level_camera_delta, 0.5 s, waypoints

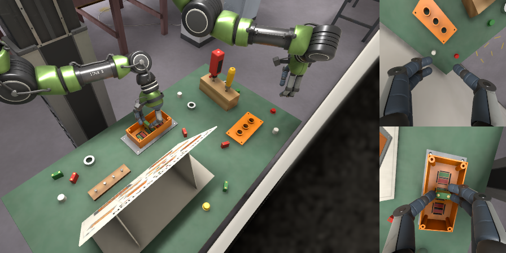R -129 681 534, -22 96 -20, -88 -11 47, 24, tips 0 -21 145, 12 18 146, -12 21 146. L 378 537 604, 0 100 0, 7 0 100, 40, tips 0 29 145, 12 -28 146, -12 -28 146. Base. Camera 1604, 5 79 61, 100 -6 0

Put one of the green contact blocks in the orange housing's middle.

R500523500500500500496t500501500i500500500m500497499 L500500500500500500501t500500500i500500500m500500500 B500500500
